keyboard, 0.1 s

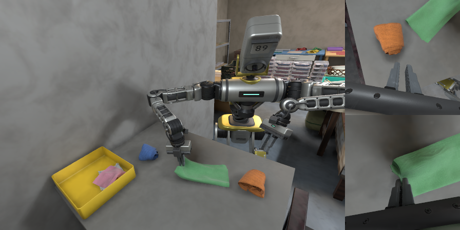R -3 583 620, 10 100 -1, 96 -10 -26, 2. L 369 507 601, -43 88 -19, -40 0 92, 14. Base. Camera 637, -4 45 89, 100 8 0

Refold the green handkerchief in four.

R> d3 r5 q1
